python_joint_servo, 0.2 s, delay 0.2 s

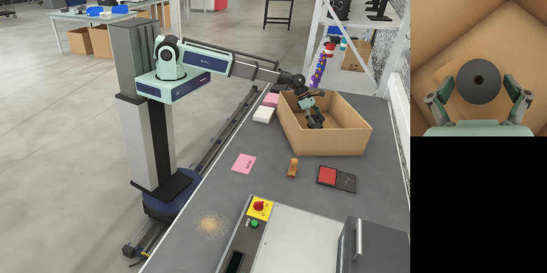R joints -34 76 101 97 -31 -48 -127, 725 342 841, 63 -4 -78, -7 -100 0, 96. Torso joints 689. Base. Camera 977 -1002 1558, -49 68 -55, 82 58 -1
arm.servo_j([-0.585, 1.324, 0.101, 0.097, -0.543, -0.832, -2.217])
arm.gripper.move(0.096)
torso.move(0.689)
base.move(0.000, 0.000, 0.000)

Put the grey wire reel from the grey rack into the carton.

arm.servo_j([-0.607, 1.367, 0.089, 0.084, -0.534, -0.881, -2.223])
